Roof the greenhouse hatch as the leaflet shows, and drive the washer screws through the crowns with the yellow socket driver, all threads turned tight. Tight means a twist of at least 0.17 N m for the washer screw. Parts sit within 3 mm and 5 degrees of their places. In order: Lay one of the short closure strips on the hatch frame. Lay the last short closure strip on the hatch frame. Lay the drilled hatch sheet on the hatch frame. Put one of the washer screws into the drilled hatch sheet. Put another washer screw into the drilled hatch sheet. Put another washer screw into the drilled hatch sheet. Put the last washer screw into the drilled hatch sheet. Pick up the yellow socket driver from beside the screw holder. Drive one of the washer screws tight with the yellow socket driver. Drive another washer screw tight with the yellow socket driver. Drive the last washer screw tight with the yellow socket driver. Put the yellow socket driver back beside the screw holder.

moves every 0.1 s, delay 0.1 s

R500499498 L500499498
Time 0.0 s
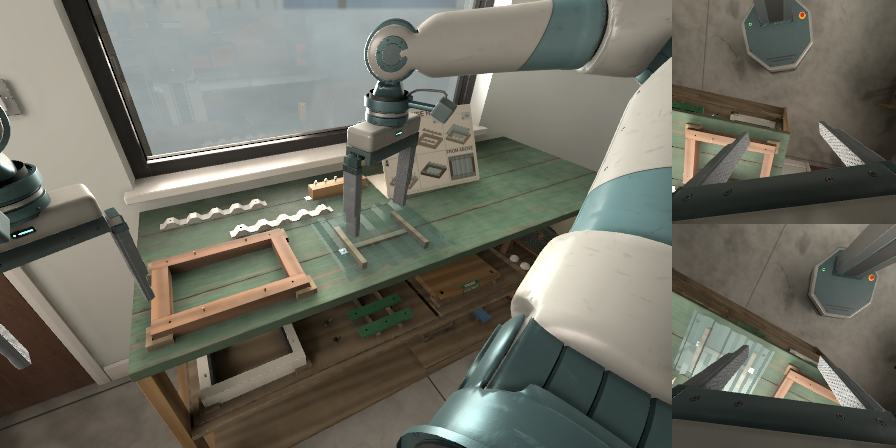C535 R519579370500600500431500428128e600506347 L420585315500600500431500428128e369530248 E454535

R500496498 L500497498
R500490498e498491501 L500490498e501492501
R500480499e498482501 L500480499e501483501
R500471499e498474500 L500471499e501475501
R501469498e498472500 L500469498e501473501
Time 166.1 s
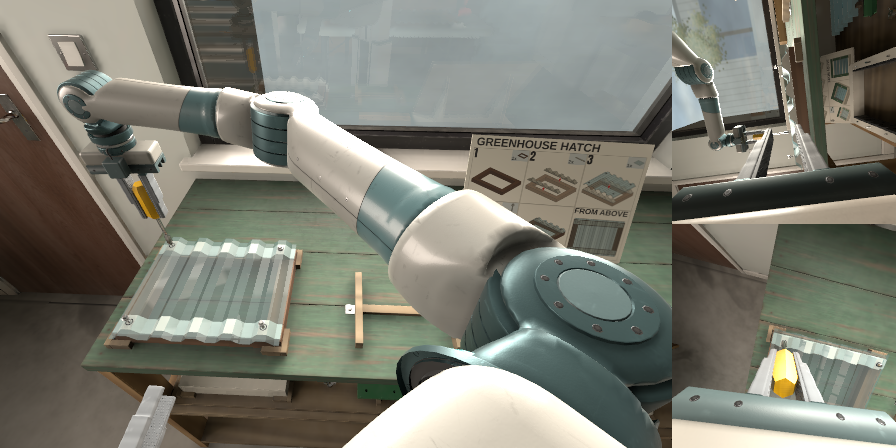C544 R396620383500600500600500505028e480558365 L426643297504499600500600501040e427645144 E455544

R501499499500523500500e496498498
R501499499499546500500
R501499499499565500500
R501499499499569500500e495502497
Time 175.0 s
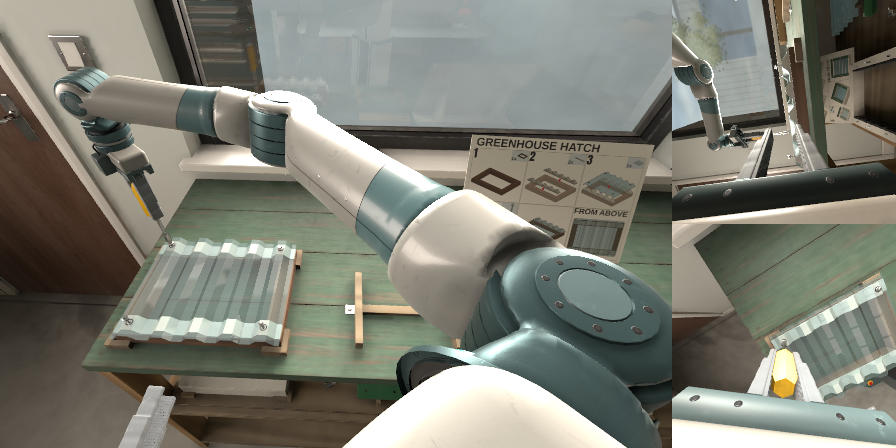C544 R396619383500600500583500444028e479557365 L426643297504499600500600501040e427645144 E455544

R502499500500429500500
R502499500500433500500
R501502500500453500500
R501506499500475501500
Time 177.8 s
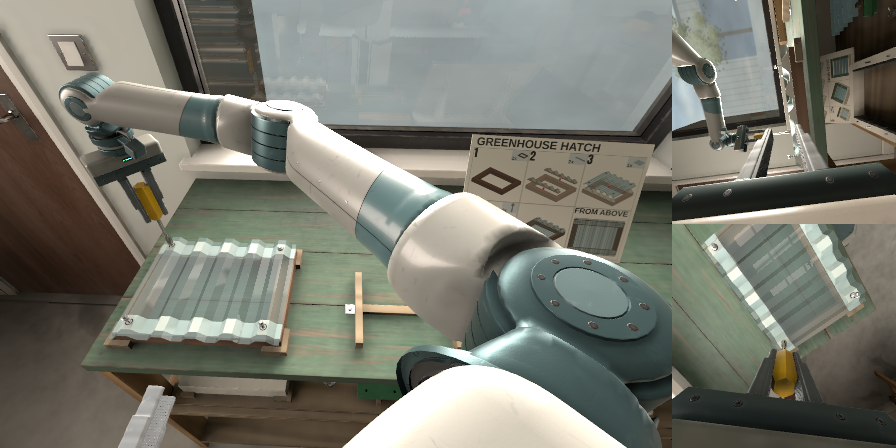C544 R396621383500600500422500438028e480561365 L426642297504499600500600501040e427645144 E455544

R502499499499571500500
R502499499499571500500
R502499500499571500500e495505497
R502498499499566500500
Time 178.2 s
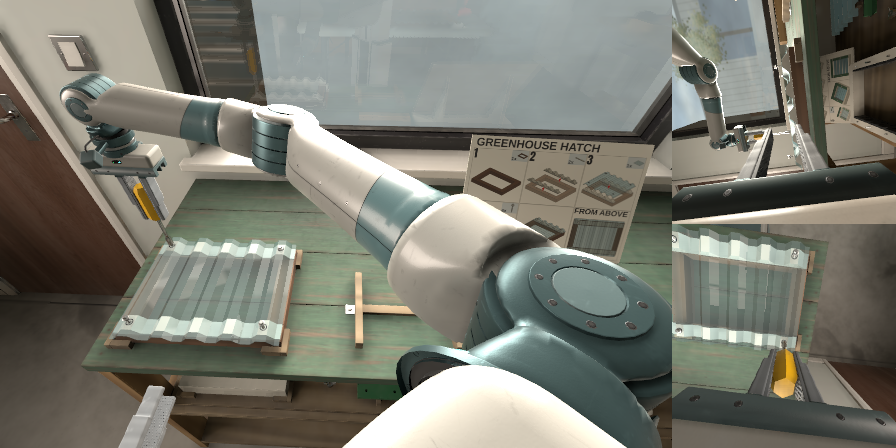C544 R396621383500600500401500517028e480562365 L426643297504499600500600500040e427645144 E455544

R502495499500540500500
R502491499500507500500
R501490499500471500500
R501493499500448500500e496491499
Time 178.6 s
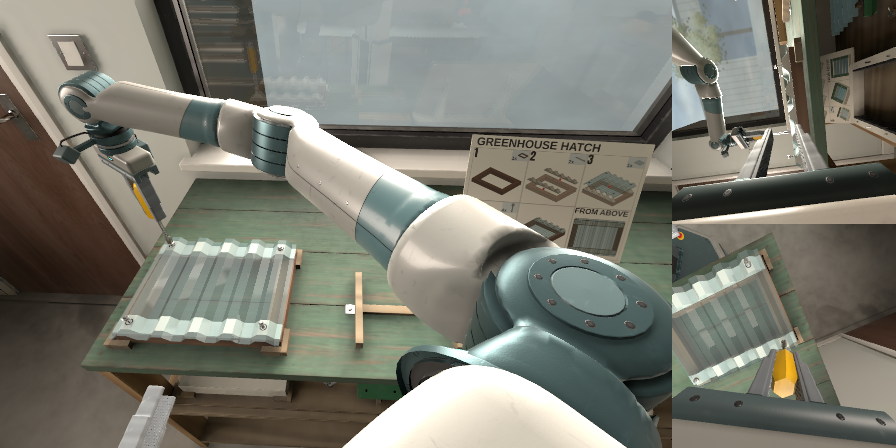C544 R396620383500600500416500554028e479563364 L426642296504499600500600501040e427645144 E455544

R501498499500435500500e497493499
R501499500500431500500
R501498500500430500500
R501498499501429500500
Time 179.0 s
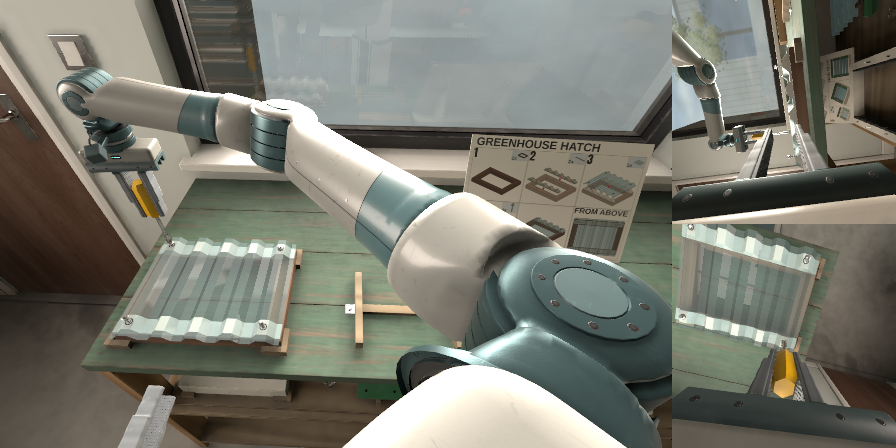C544 R396619383500600500402500483028e479560365 L426642297504499600500600501040e427645144 E455544

R500498499501429500500e498495498
R501499499501429500500
R501499499500430500500
R501499499500429500500
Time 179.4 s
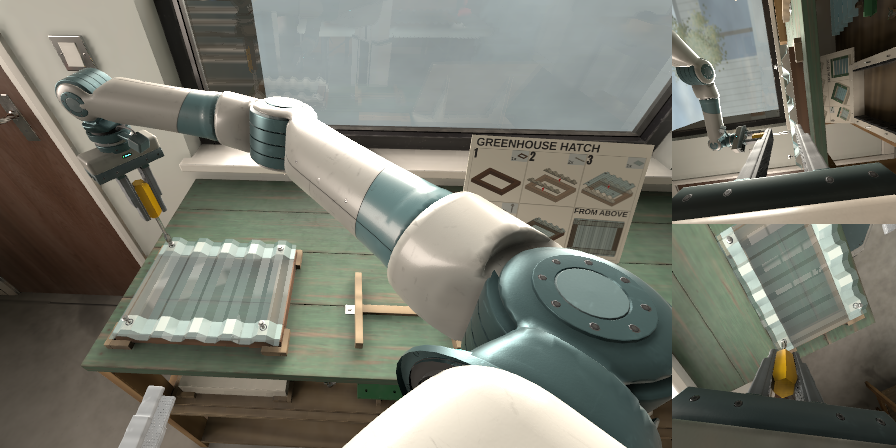C544 R396619383500600500447500415028e479559365 L426643297504499600500600501040e427645144 E455544

R501499499500429500500e498495499
R501498499500429500500
R502498499501429500500
R501498499500429500500
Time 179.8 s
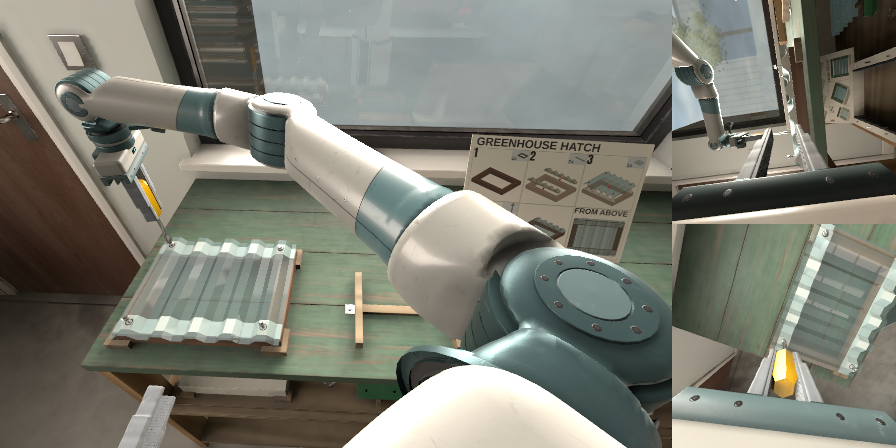C544 R396619383500600500528500404028e479558365 L426642297504499600500600501040e427645144 E455544

R502499499501429500500
R501499499500429500500e500496499
R502499499500429501500 Le498500501
R502498500500430500500
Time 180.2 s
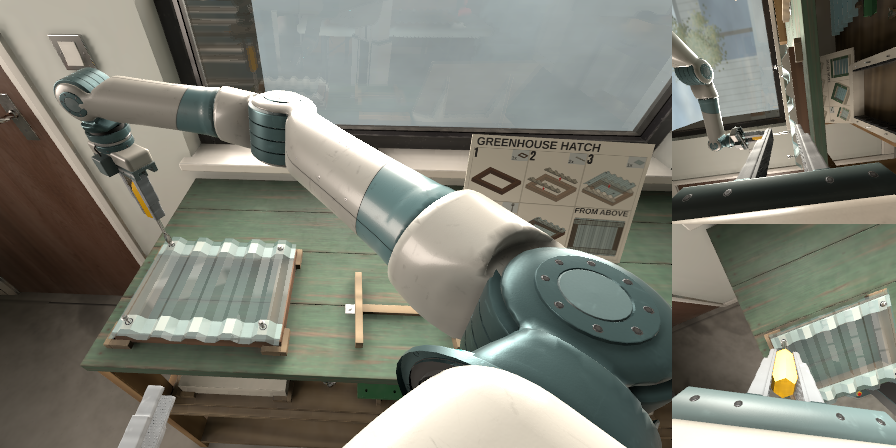C544 R396619383500600500585500447028e479557365 L426642297504499600500600501040e427645144 E455544

R502498500500430500500
R501499500500433500500
R501503499500452500500
R501506499500474501500
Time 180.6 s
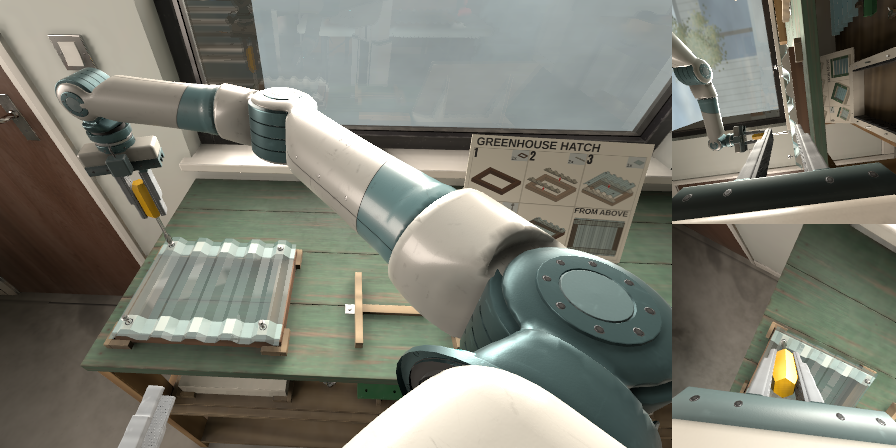C544 R396619383500600500596500526028e480556365 L426642297504499600500600501040e427645144 E455544

R501506499
hold
hold
hold
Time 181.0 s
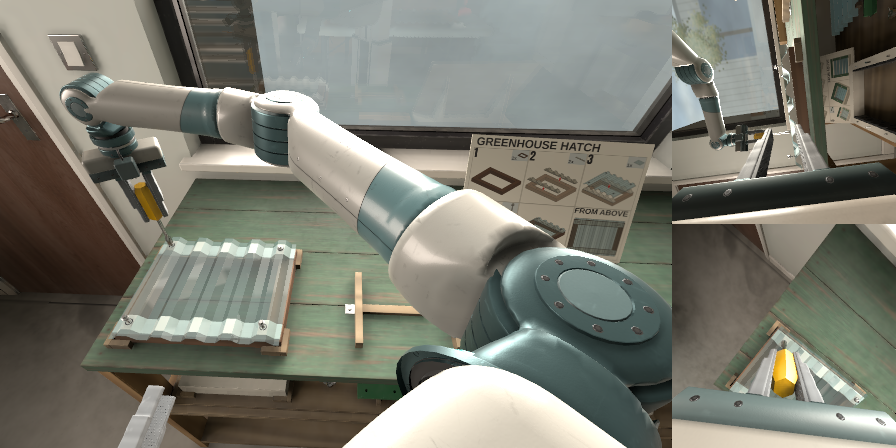C544 R396621383499600500588501548028e480558366 L426642297504499600500600500040e427645144 E455544

R501499499500500499500
hold
hold
hold
R502499499499523500500
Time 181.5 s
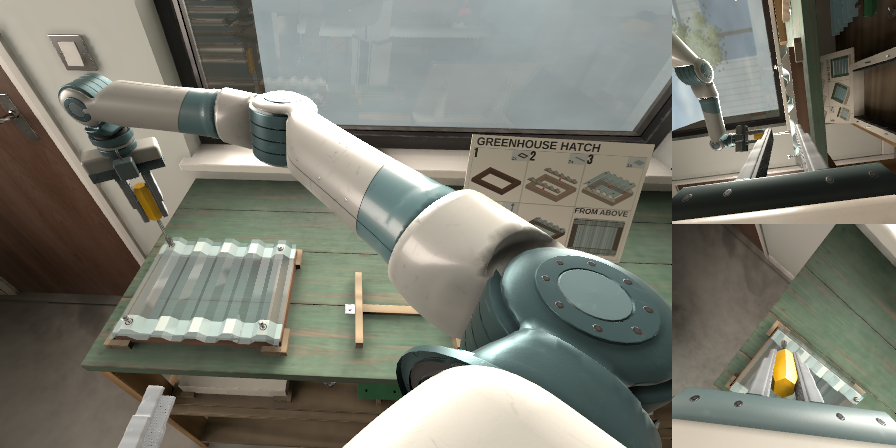C544 R396621383500600500588500548028e480557365 L426642297504499600500600501040e427645144 E455544

R502499499499547500500e498501498
R501499499499565500500 Le499500501
R501499499500569500500
R501499499500570499500e496503496
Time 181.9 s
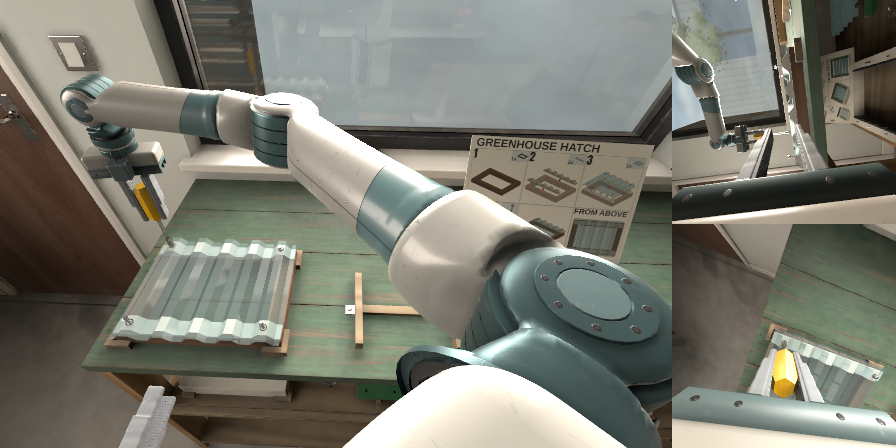C544 R396622383500600500598500518028e480558365 L426643297504499600500600500040e427645144 E455544

R501499499500571500500
R501499499499571500500e498499498
R501499499499571500500
R501499499499571500500
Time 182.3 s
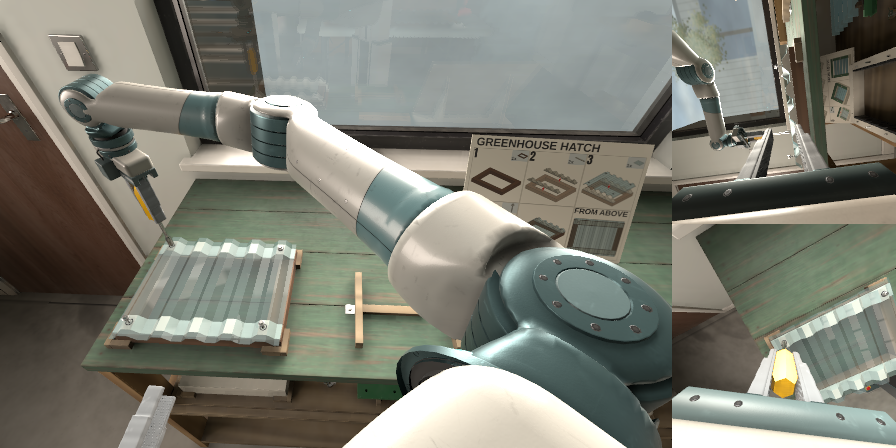C544 R396621383500600501573501431028e480559365 L426643297504499600500600501040e427645144 E455544

R501499499499571500500
R501499499499571500500
R501499499499571500500
R502499499499571500500e497502498
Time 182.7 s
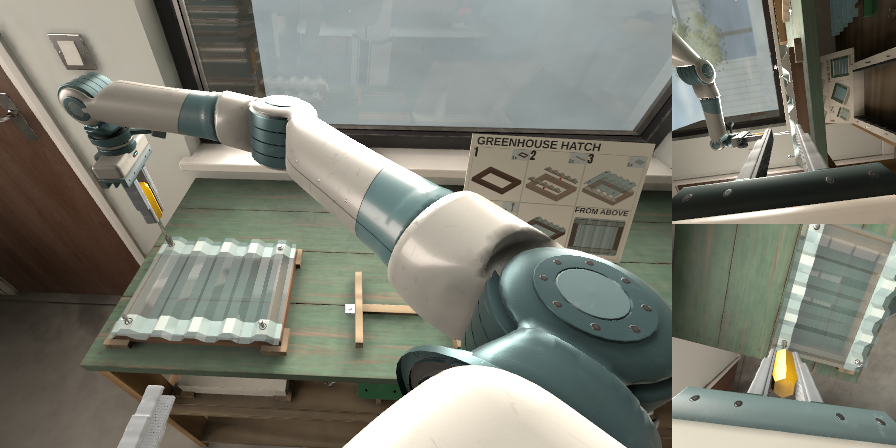C544 R396621383500600500498500400028e479559365 L426642297504499600500600501040e427645144 E455544

R502499499500571500500
R502499499500571500500
R502499499499571500500
R502499500499571500500
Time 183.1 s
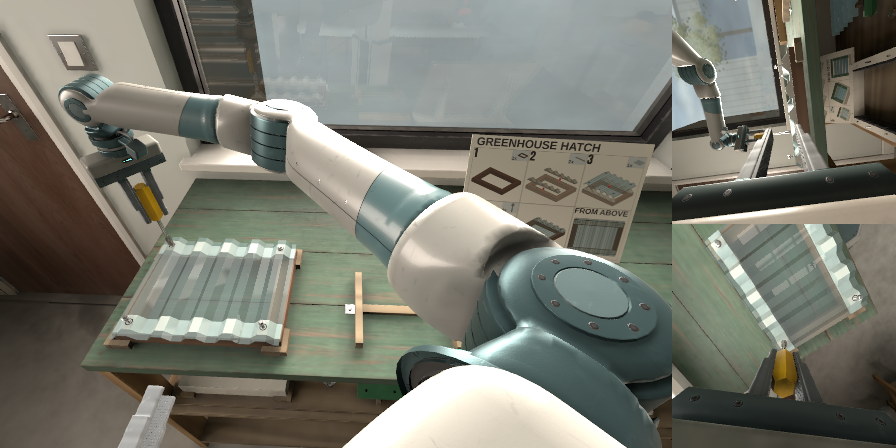C544 R396621383500600501431500427028e479561365 L426642297504499600500600501040e427645144 E455544

R502499500499571500500e497504497
R502499499500571500500
R502498499500566500500
R502495499500539500500
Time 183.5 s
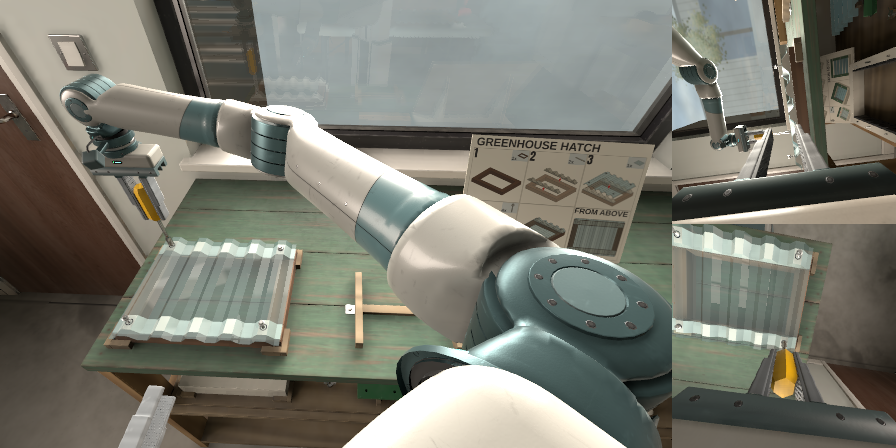C544 R396622383500600500401500513028e479563364 L426643297504499600500600501040e427645144 E455544

R502491499500507500500e496495499
R501490499500471500500e496491499
R501493499500448500500e497492499
R501497499500435500500e497495499
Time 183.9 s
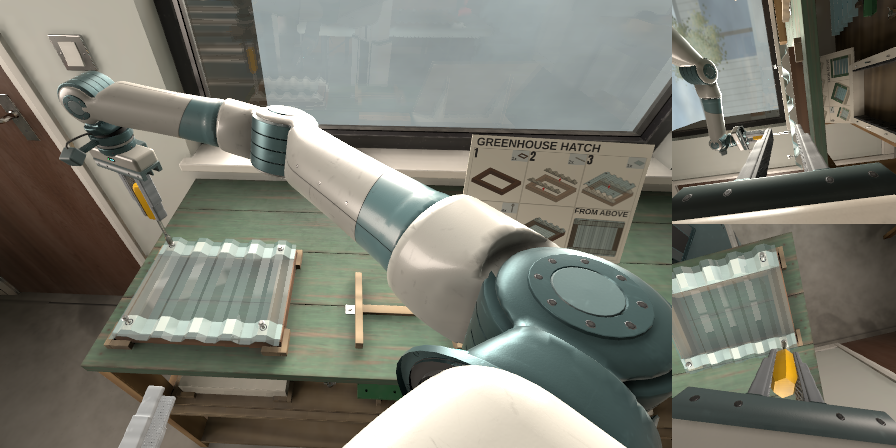C544 R396620383500600500406500535028e479562364 L426643296504499600500600501040e427645144 E455544

R501499500500431500500
R501499500500430500500
R501498499500429500500e498494499
R501498499500429500500
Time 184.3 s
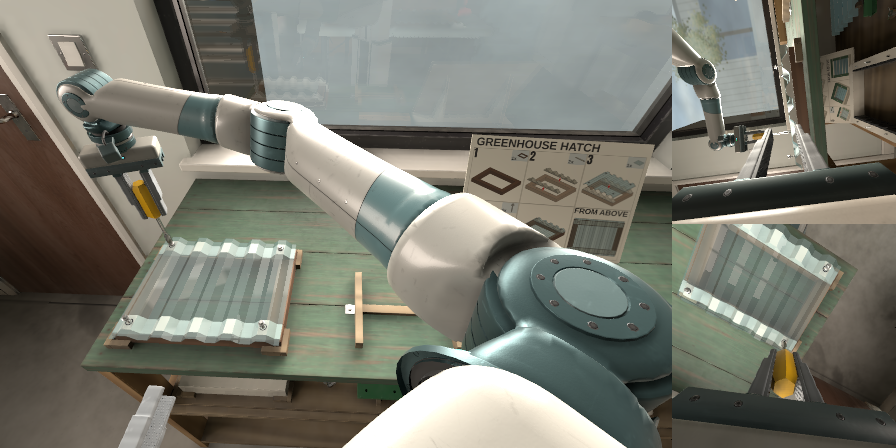C544 R396620383500600500409500459028e479561365 L426643297504499600500600501040e427645144 E455544

R501498499501429500500
R501499499500429500500
R501499499500429500500e500495499
R501499499500429500500
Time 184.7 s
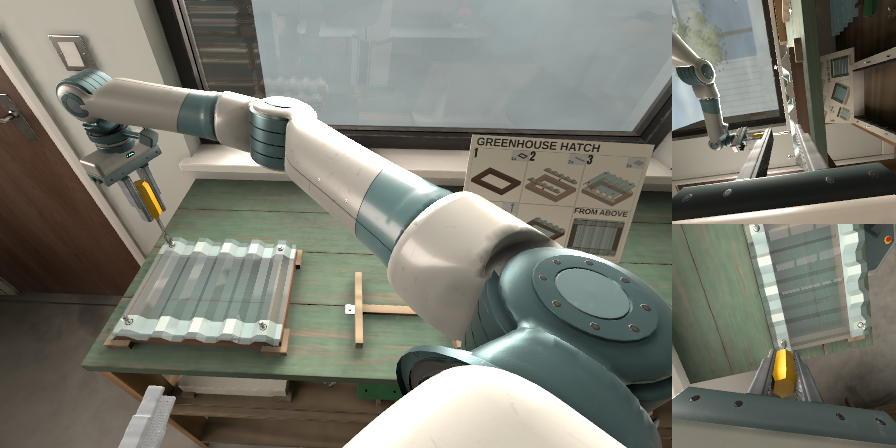C544 R396619383500600500470500405028e479559365 L426643297504499600500600501040e427645144 E455544

R501498499501430500500
R501498499500429500500
R502498499500429500500
R502499499500429500500e500498499
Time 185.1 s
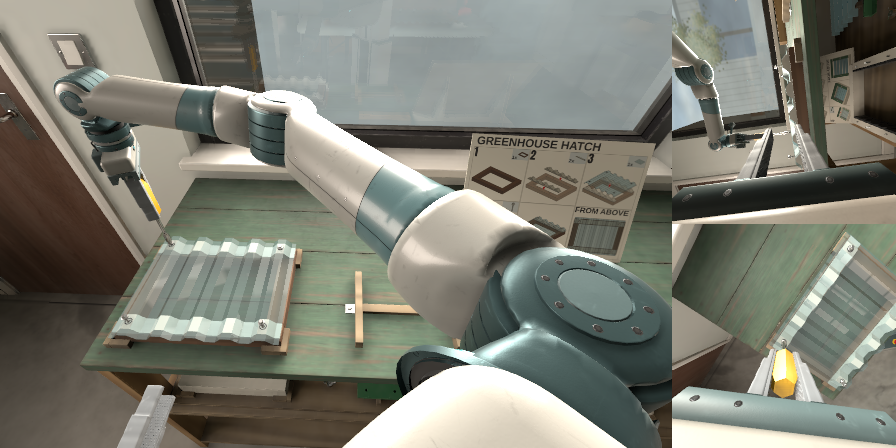C544 R396619383500600500541500409028e479557365 L426642297504500600500600500040e427645144 E455544

R502499499500429501500 Le498497501
R502499500500429501500
R502499500500429501500
R501498500500430500500e498497498
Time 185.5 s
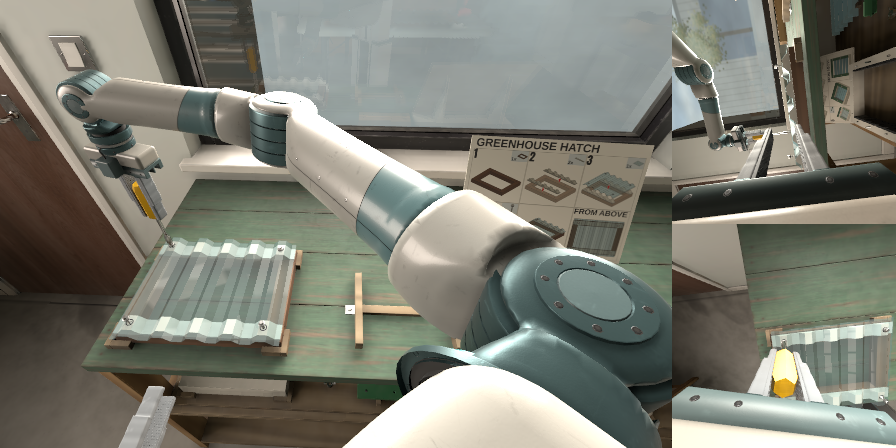C544 R396620383500600500598500480028e480558365 L426643297504499600500600501040e427645144 E455544

R501499499501433500500
R501503499501452500500
R501507499
hold
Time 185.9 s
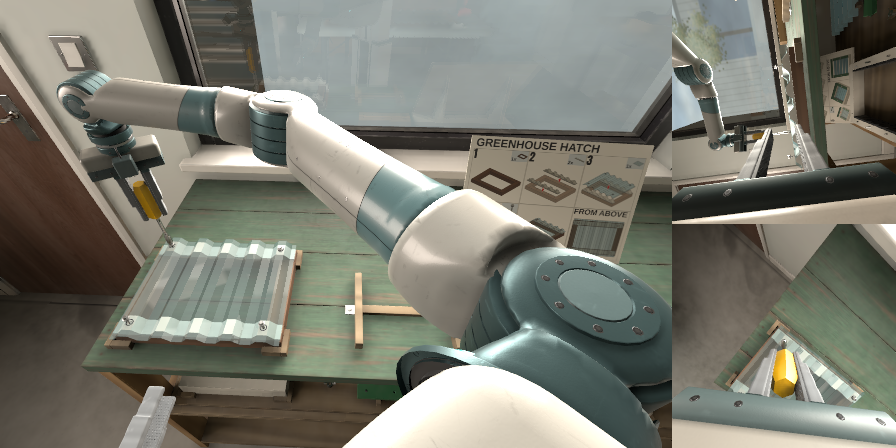C544 R396620383500600501584500554028e480557365 L426643297504499600500600501040e427645144 E455544

R501503499
hold
hold
hold
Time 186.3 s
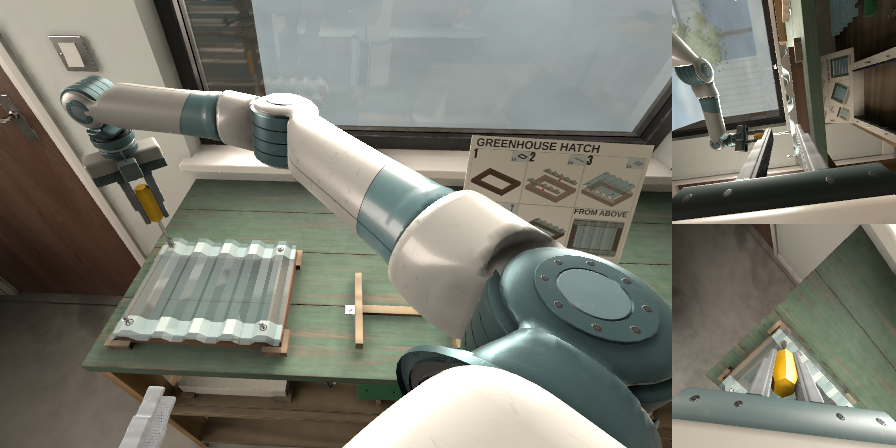C544 R396622383500600501580500559028e480558365 L426643297504500600500600500040e427645144 E455544

R501499499499523500500
R501499499499546500500e497499498
R501499499499564500500 Le499503502
R501499499499569500500
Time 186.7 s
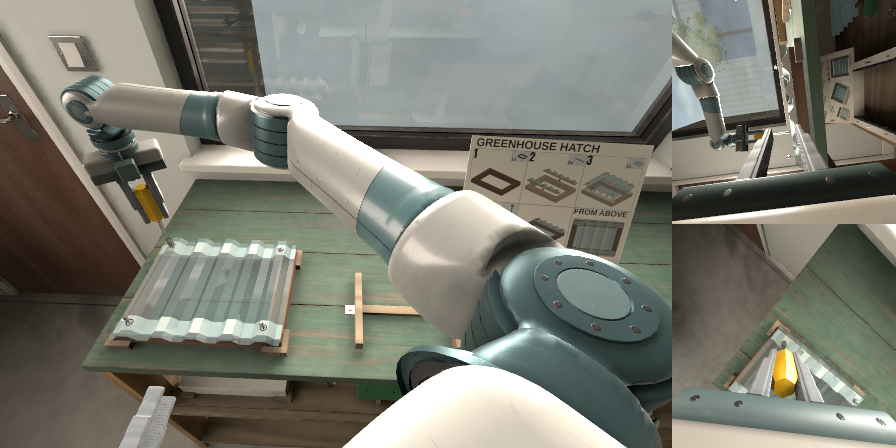C544 R396622383500600501591500541028e480558365 L426643297504499600500600501040e427645144 E455544

R501499499499570500500
R501499499499571500500
R501499499500571500500
R501499499500571500500
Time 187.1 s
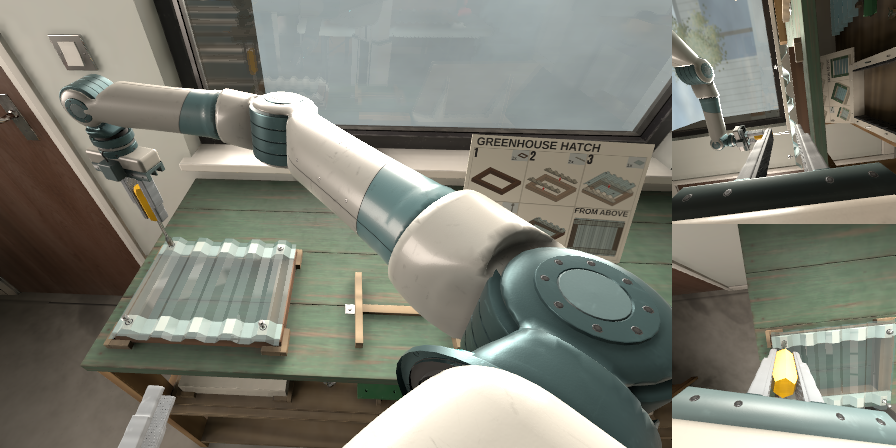C544 R396622383500600500592500461028e480558365 L426642297504499600500600501040e427645144 E455544

R501499499499571500500
R501499499499571500500e496502497
R501499499499571500500
R501499499499571500500
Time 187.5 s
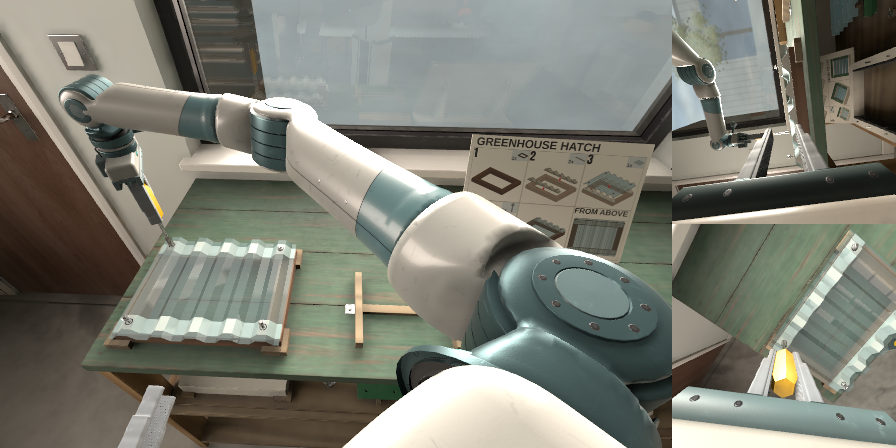C544 R396622383500600500533500405028e479560365 L426642297504499600500600500040e427645144 E455544

R502499499499571500500
R502499499499571500500e498503498
R502499499500571500500
R502499499499571500500
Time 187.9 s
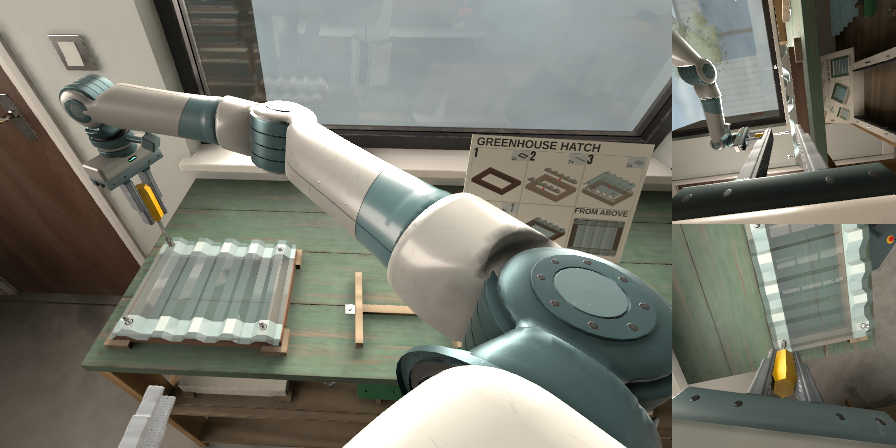C544 R396622383500600500452500413028e479561365 L426642297504499600500600500040e427645144 E455544

R502499500499571500500
R502499500499571500500e497502498
R502499499500571500500
R502498499500566500500
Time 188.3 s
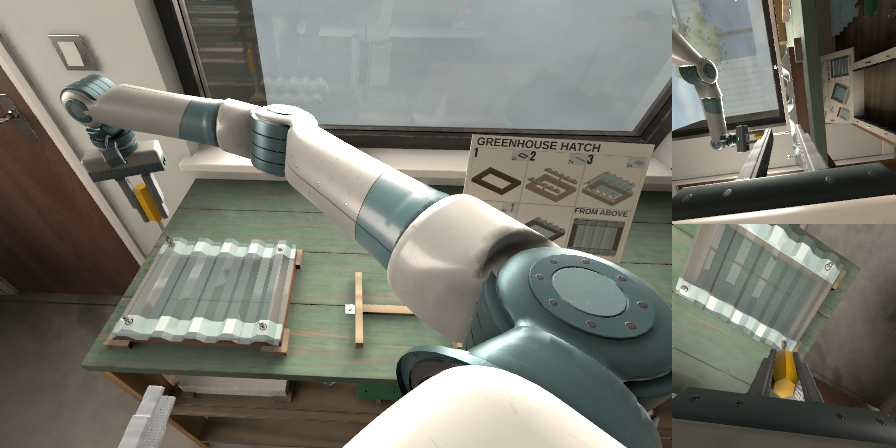C544 R396622383500600500403500478028e479562364 L426642297504499600500600500040e427645144 E455544

R502495499500539500500
R502491500499507500500
R501490499500471500500
R501493499500448500500
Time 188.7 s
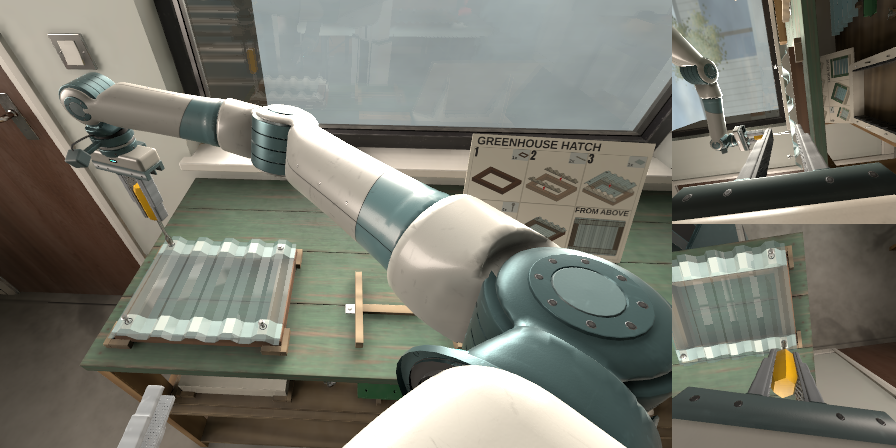C544 R396620383500600500405500530028e479562364 L426642296504500600500600500040e427645144 E455544

R501497499501435500500e497494499
R501499500500431500500
R501499499500430500500
R501499499500429500500
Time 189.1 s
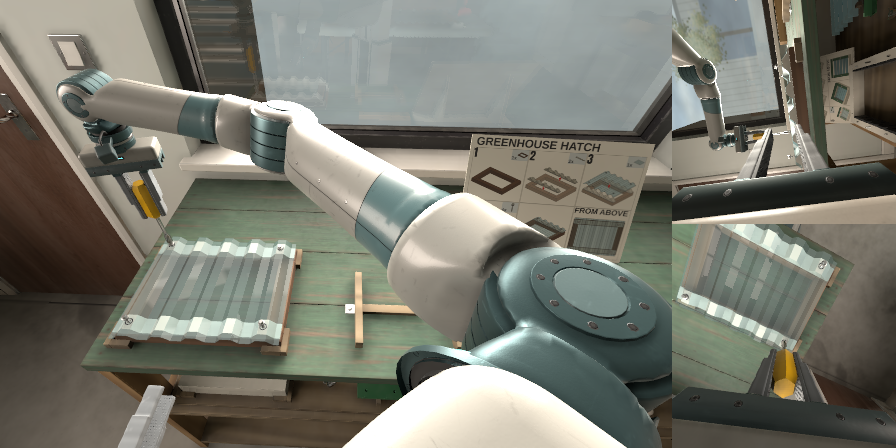C544 R396620383500600500407500464028e479561365 L426642297504499600500600501040e427645144 E455544

R501499499501429500500e497496499
R501498499501429500500
R501498499500429500500
R501498499500429500500e499495499
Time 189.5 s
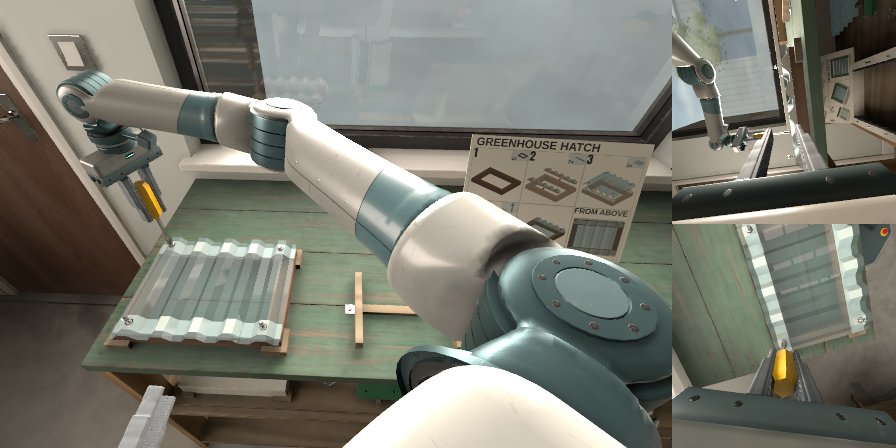C544 R396620383500600500464500407028e479560365 L426643297504499600500600501040e427645144 E455544

R501499499500429500500
R501499499501429500500
R501498499500429500500
R502498499500429500500
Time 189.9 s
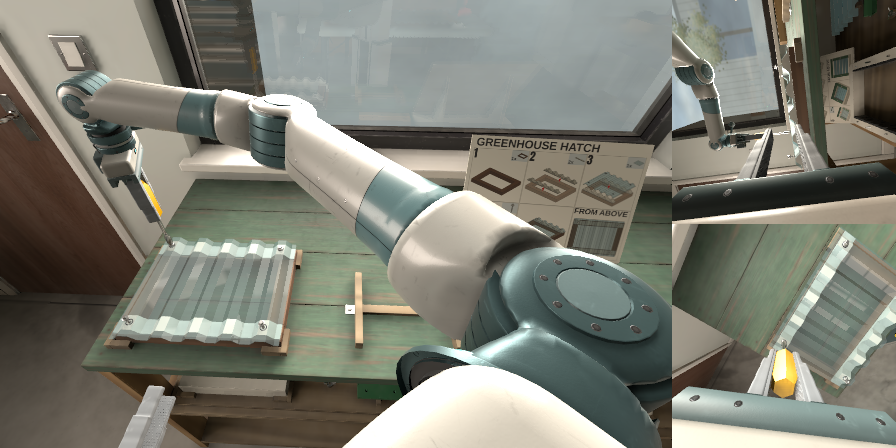C544 R396620383500600500545500411028e479558365 L426643297504499600500600501040e427645144 E455544

R502498499500430500500e501495500
R502499499500430501500
R502499500500429501500
R502499500500429500500
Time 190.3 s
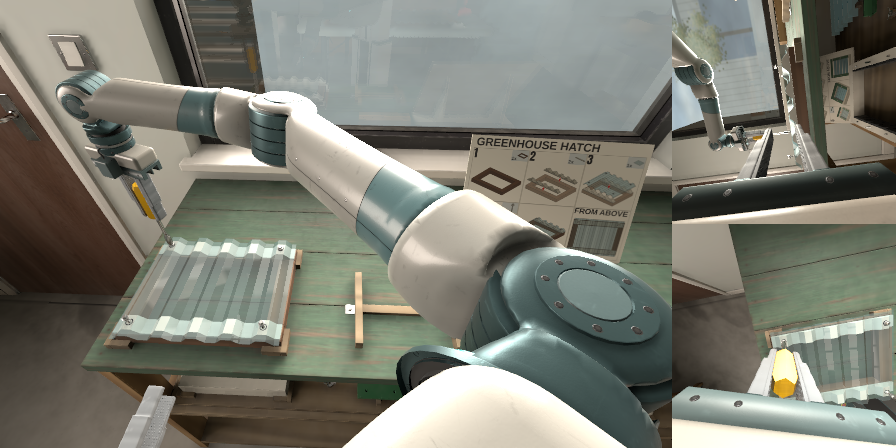C544 R396620383500600500596500474028e480557365 L426643297504499600500600501040e427645144 E455544

R501499499500429500500
R501499499500433500500e496498498
R501503499500452500500
R501506500
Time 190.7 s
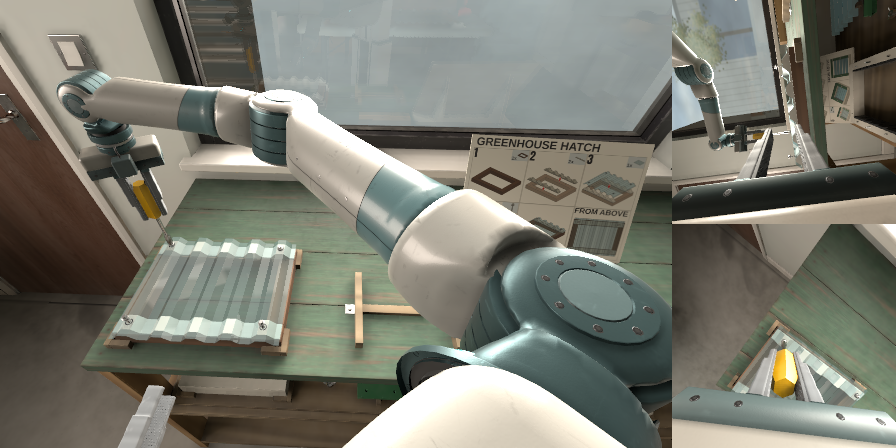C544 R396620383500600500585500553028e480557365 L426642297504499600500600501040e427645144 E455544

R501506500
hold
hold
R502499499500500500500
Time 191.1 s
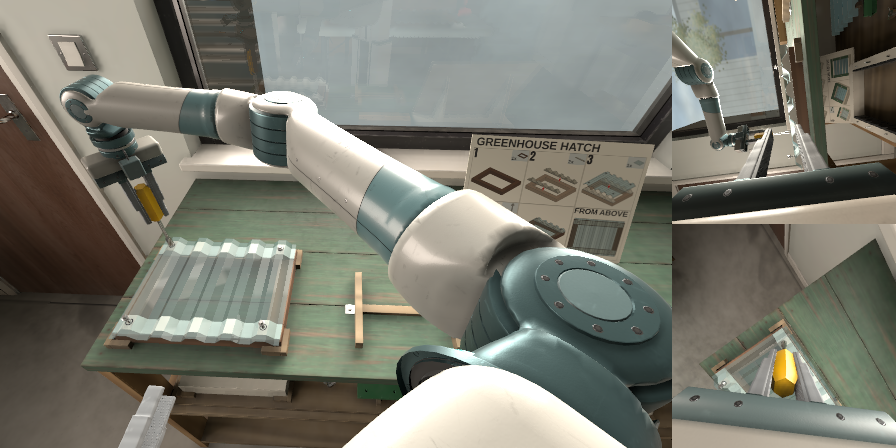C544 R396622383500600500571500571028e480558365 L426643297504499600500600501040e427645144 E455544

hold
hold
hold
R501499499500523499500
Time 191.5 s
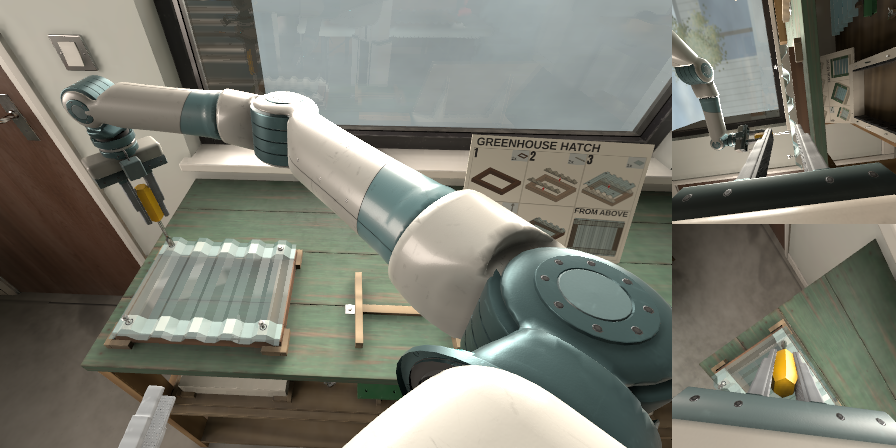C544 R396622383500600500571500571028e480558366 L426643297504499600500600501040e427645144 E455544

R501499499499546499500
R501499499499564500500e498500498
R502499499500569500500
R502499499500570500500
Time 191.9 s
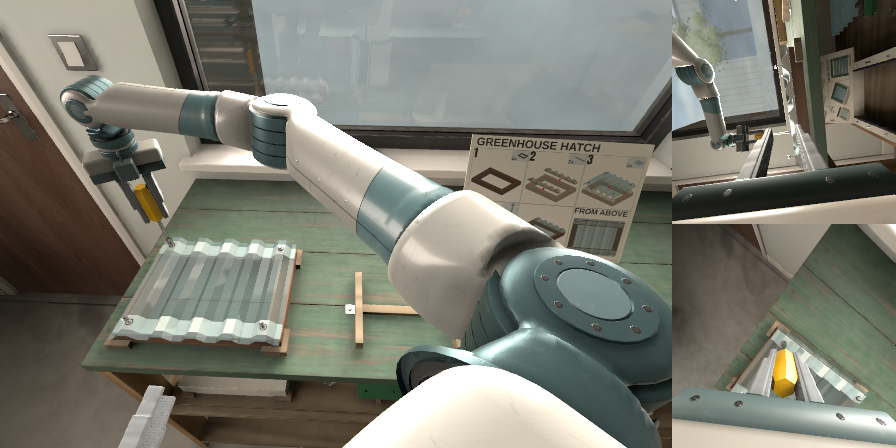C544 R396622383500600500593500536028e480558365 L426643297504499600500600501040e427645144 E455544

R501499499500571499500
R501499499499571499500
R501499499499571500500e495503497
R501499499500571500500 Le499500501
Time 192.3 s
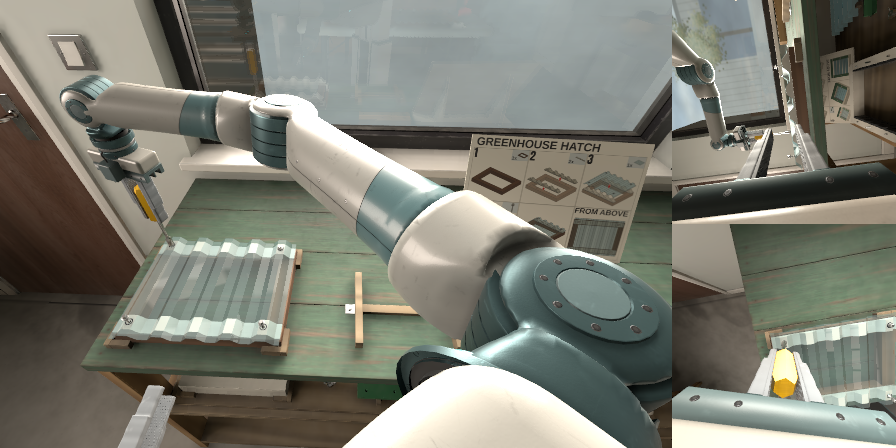C544 R396622383500600500589500455028e480559365 L426642297504499600500600500040e427645144 E455544

R502499499500571500500
R501499499499570500500e498501498
R501499499499567500500
R501499499499555500500
